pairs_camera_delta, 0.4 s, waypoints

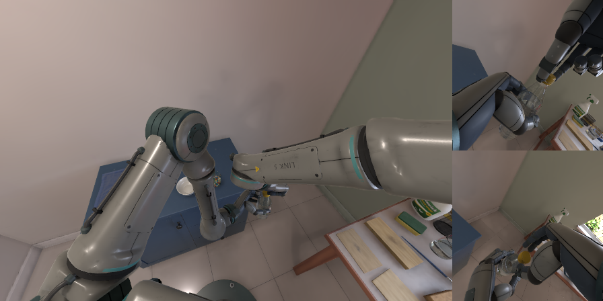R 141 140 539, 0 71 70, 90 -31 31, 36, tips 15 22 121, 24 73 123, 7 72 123, -9 32 78, -18 32 70. L 152 200 595, 95 27 17, -7 71 -70, 39, tips 14 -19 122, 21 -73 123, 4 -72 123, -12 -74 120, -27 -70 108. Camera 726, 0 -71 -71

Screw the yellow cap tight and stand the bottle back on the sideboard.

R: position x=+0 y=+0 z=+0 grip=-8 thumb thumb_x=+0 thumb_y=+4 thumb_z=+0 index index_x=+0 index_y=-5 index_z=+0 middle middle_x=+0 middle_y=-5 middle_z=+0 ring ring_x=+0 ring_y=+0 ring_z=+0 little little_x=+0 little_y=+0 little_z=+0 | L: position x=+0 y=+0 z=+0 grip=-15 thumb thumb_x=+0 thumb_y=-31 thumb_z=-11 index index_x=+0 index_y=+8 index_z=-1 middle middle_x=+1 middle_y=+16 middle_z=-6 ring ring_x=+1 ring_y=+6 ring_z=-1 little little_x=+0 little_y=+0 little_z=+0
